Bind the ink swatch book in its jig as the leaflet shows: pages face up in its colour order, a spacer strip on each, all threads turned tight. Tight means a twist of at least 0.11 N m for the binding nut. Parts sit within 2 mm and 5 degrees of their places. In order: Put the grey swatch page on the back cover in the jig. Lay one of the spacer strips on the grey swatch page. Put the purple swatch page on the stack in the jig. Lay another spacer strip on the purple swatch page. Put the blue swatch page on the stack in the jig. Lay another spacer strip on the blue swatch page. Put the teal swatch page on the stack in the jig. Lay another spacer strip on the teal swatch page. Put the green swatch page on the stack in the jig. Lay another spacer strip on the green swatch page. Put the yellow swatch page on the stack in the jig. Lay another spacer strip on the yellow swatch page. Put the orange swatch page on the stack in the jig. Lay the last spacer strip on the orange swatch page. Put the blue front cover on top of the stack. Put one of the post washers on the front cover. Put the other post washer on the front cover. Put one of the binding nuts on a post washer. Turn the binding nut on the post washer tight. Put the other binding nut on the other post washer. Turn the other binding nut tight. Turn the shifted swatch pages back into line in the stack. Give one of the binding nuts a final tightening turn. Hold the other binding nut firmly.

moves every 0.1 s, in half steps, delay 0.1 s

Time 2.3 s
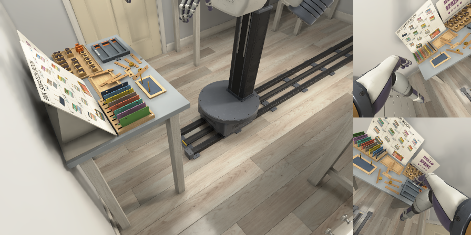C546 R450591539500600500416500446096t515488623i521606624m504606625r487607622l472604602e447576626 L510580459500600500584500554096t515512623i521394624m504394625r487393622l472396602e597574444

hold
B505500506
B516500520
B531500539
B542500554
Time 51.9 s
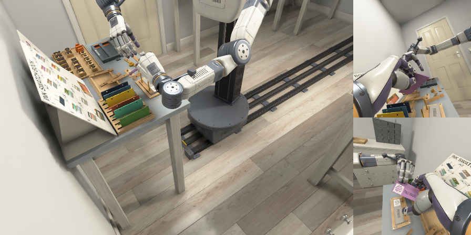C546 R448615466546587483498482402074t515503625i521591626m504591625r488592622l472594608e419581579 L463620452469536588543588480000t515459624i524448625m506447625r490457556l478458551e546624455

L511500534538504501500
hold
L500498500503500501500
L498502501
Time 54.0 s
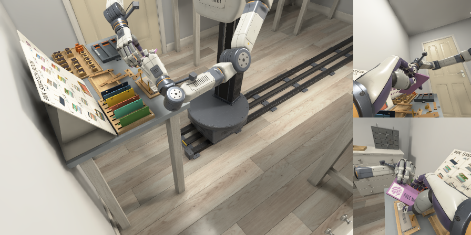C546 R454625463553581475492475404056t515510625i521582626m504581626r488582622l472583610e419589580 L465619457470520593542591493000t515459624i524448625m506447625r490457556l478458551e548631459

Rt500497500i500499500r500496500l500498499
Rt500502500i500499500m500499500r500495500l500497500
Rt500504499i500498499m500498499
Rt500506499r499500500
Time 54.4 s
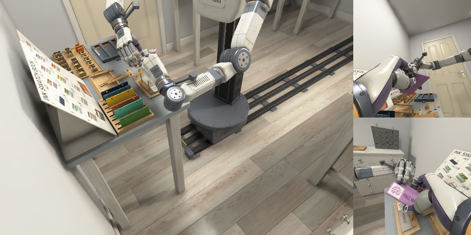C546 R454625463553581475492475404056t516510625i521580626m504580626r488578622l472579609e419589580 L465619457470520593542591493000t515459624i524448625m506447625r490457556l478458551e548631459

Rt500506500i500497500m500497500r500499500l500498500
Rl500498500
Ri500496500 Li497507497
Lt501490496i498506498m500505497
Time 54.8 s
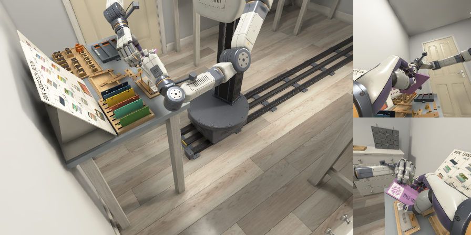C546 R454625463553581475492475404055t516510625i521580626m504579626r488578622l472577609e419589580 L465619457470520593542591493000t515459624i524448625m506447625r490457556l478458551e548631459

Rm500498499 Lt500496499i500502499m500502499
Lt500501500i501499500m500499500
Lt500503500i501497500m500497500
Lt500505500i500495500m500495500
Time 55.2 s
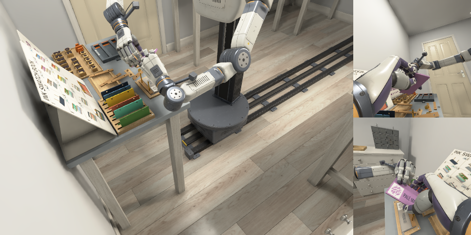C546 R454625463553581475492475403055t516510625i521579625m504579625r488578622l472576609e419589580 L465619457470520593542591493000t515461624i524446625m507445625r490457556l478458551e548631459

Lt500507500i500493500m500493500r500502504l500501504
Lt500505500m500495500l500501503
Lr500502507l501502506
Li499499500r500501504l501500503
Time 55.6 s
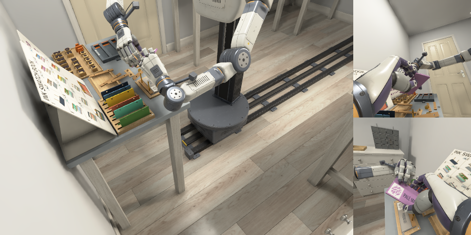C546 R454625463553581475492475403055t516510625i521579625m504579625r488578622l472576609e419589580 L465619457470520593542591493013t515467624i524439625m507439625r490459559l478459554e548631459

Rt499507499i500498500 Lr500500504l500500503
L501498497r500500502l500500502
L510494478498500501500r500500502
L520488458491500500500r500500502
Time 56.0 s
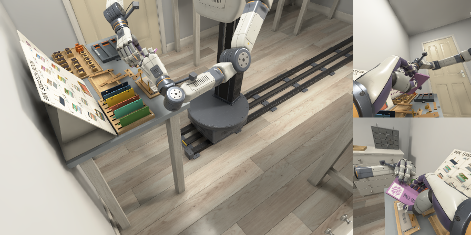C546 R454625463553581475492475404055t515510624i521580625m504579625r488578622l472576609e419589580 L465619456470520593542591493013t515467624i523439625m507439625r490459564l478460558e548631459

L538486448475498498500l500500501
R502500499503502501500 L551484448457496498500r500501501
R504504500510516507500 L547486453449494499500
R508506499517530512500e504394485 L532492455447496500500l501501501e531450457
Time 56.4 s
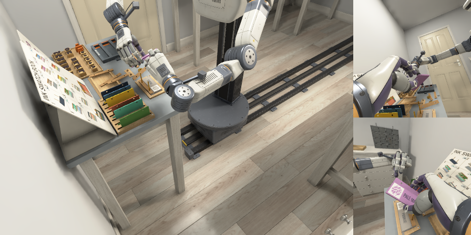C546 R454626463550583475489478403055t515510624i521580625m504579625r488578622l472576609e419585580 L474617444468544584543586472013t515467624i523439625m507439625r490460566l478460559e554623451

R507508501519536513500 L509500456451496498500
R505508502521536512500e518400472 L493506455453496497500
R505510502523538512500e518440468 L477510455453496497500
R504510500524542513500e518462463 L468514453451496498500
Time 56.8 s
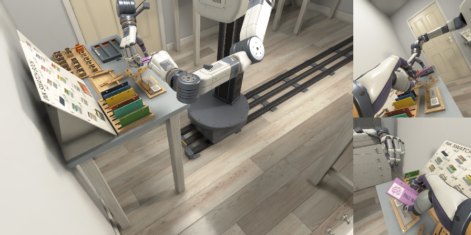C546 R455628464536590477466489406055t515510624i521580625m504579625r488578622l472576609e422565574 L473619435467570564546571446013t515467624i523439625m507439625r490460566l479461560e553611445

R504510498523544516500e522470453 L463516449446494498500
R505512498524546518500 L463518449444494497500
R507512497525546517500 L465518448444494497500
R510516498525546517500 L463520447444494497500
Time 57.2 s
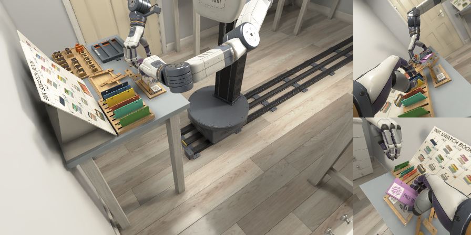C546 R455630464519597483439498421055t515510624i521580625m504579625r488578622l472576609e427560564 L466623423467589532549545426013t515467624i523439625m507439625r490460566l479461560e546599444

R508522499524544515500 L461520448442494498500
R505534498524538513500e545490429 L463520447445496499500
R505540498518530511500e540500438 L467518456451496498500
R504544498510516507500e523514459 L481510473471498500500
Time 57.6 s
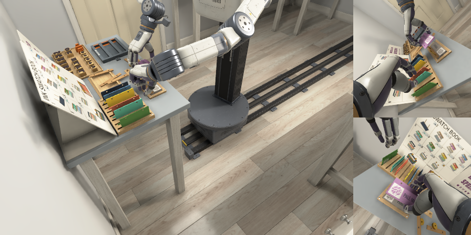C546 R456636463506600495420502440055t515510624i521580625m504579625r488578622l472576609e436558550 L459628411469595496553514416013t515467624i523439625m507439625r490460566l479461560e541592446

R503538501e507518481
R498522501502502499500
hold
R500500500500500500500
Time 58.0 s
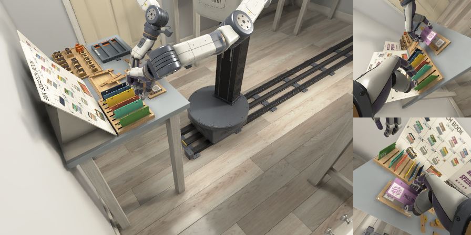C546 R456642464505600497418502442055t515510624i521580625m504579625r488578622l472576609e437560547 L458628410468595492553510416013t515467624i523439625m507439625r490460566l479461560e541592446

hold
hold
R500504500t501506500r500498499
R500508500501500502500
R499512498
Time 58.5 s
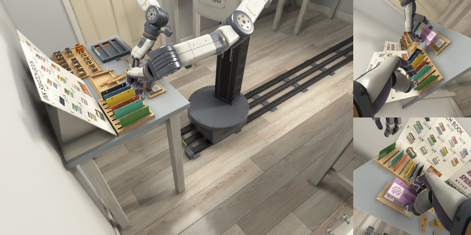C546 R456642464505600497419502442055t516510624i521580625m504579625r488578622l472576609e437561547 L458628410468595492553511416013t515467624i523439625m507439625r490460566l479461560e541592446

R499510498e497518497
R501510497e493526499
R500508500e492524501
R500508500501500502500e496516500
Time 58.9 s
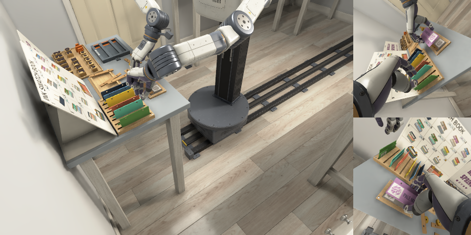C546 R456644463504600497419502442055t516510624i521580625m504579625r488578621l472576609e436565547 L458628410468595492553511416013t515467624i523439625m507439625r490460566l479461560e541592446

R500506500t499506500r500499500
R500504500
hold
hold
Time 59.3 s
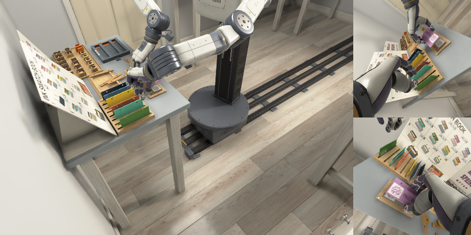C546 R456645463503600497418501442055t516510624i521580625m504579625r488578621l472576609e436566547 L458628410468595492553511416013t515467624i523439625m507439625r490460566l479461560e541592446

R500500500
R500502500t499507500i500497500
R500512500498498496500t499508500i500496500
R498524501
R498534501498498496500
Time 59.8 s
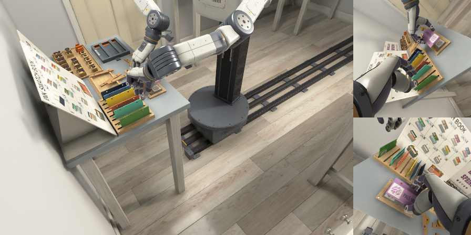C546 R456646463504600497419502442055t516510625i521580626m504579625r488578621l472576609e435566547 L458628410468595492553511416013t515467624i523439625m507439625r490460566l479461560e541592446

R500536500
R500538500
R500534500e502516495
R500522500e504506494
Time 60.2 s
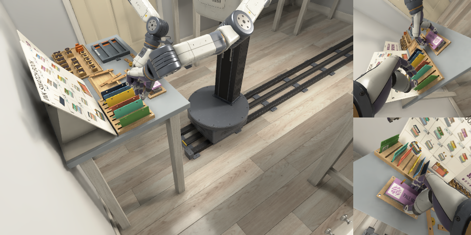C546 R456653463506600497419503441054t515510625i521580626m504579625r488578621l472576609e435571547 L458628410468595492553511416013t515467624i523439625m507439625r490460566l479461560e541592446

Re503498497
R500500500 L500498500
hold
Rt499506500i500497500
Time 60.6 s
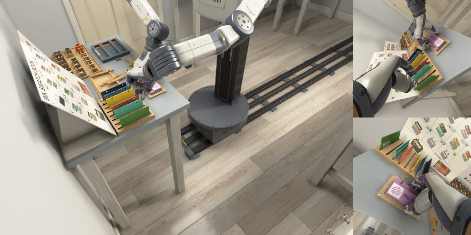C546 R456656463506600496419502441055t515510625i521580626m504579625r488578621l472576609e435572546 L458628410468595492553511416013t515467624i523439625m507439625r490460566l479461560e541592446

Rt500502500i500499500m500499500r500499500
Rt500499500i500501500m500501500r500501500l500501500
Rt500497500i500503500m500504500r500504500l500504500
Rt500495500i500506500m500506500r500506500l500506500
Rt500491500i500511500m500511500r500512500l500513499
Rt500495500l501511499
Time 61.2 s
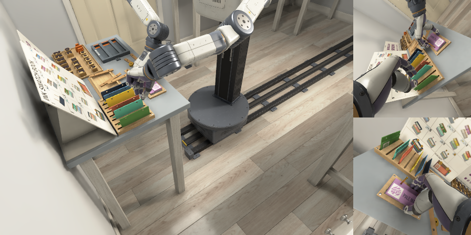C546 R456656463506600496419503441064t515505625i521584626m504584625r488583621l472582610e435572546 L458628410468595492553511416013t515467624i523439625m507439625r490460566l479461560e541592446

Rm500505500
Rl500503499
Rt500501500
R500496500
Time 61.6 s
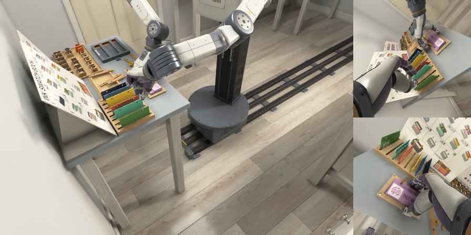C546 R456656463506600496419503441075t515502625i521592626m504591625r488591621l473591609e435572546 L458628410468595492553511416013t515467624i523439625m507439625r490460566l479461560e541592446

R500478500
R500456500
R500444500
R501444502
